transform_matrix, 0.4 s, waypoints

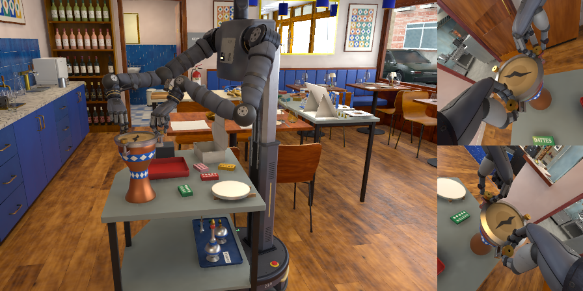R 621 -43 295, 0 0 -100, 0 100 0, 19, tips 16 29 124, 24 64 125, 7 64 125, -10 42 56, -22 42 51. L 486 77 296, 0 -1 -100, -98 -20 0, 21, tips 15 -29 124, 23 -65 125, 6 -64 125, -10 -41 57, -21 -41 52. Base. Camera 921 1419 666, -45 -84 -30, -88 47 0
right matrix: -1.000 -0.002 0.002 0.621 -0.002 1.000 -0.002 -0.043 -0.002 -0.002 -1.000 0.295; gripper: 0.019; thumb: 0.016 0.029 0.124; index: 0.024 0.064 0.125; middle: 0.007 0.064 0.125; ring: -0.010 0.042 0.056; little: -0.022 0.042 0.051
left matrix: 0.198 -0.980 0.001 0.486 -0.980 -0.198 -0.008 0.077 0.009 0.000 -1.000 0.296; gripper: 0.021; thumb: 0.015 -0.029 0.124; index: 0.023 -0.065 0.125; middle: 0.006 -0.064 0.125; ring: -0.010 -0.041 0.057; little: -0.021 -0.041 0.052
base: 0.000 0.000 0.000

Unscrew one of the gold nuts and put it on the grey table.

right matrix: -1.000 -0.001 0.002 0.621 -0.001 1.000 -0.002 -0.044 -0.002 -0.002 -1.000 0.295; gripper: 0.004; thumb: 0.018 0.046 0.119; index: 0.022 0.054 0.122; middle: 0.006 0.057 0.123; ring: -0.011 0.043 0.056; little: -0.021 0.041 0.052
left matrix: 0.506 -0.863 -0.001 0.486 -0.863 -0.506 0.001 0.076 -0.001 0.000 -1.000 0.296; gripper: 0.025; thumb: 0.014 -0.026 0.124; index: 0.024 -0.068 0.125; middle: 0.006 -0.067 0.125; ring: -0.010 -0.041 0.058; little: -0.021 -0.040 0.053
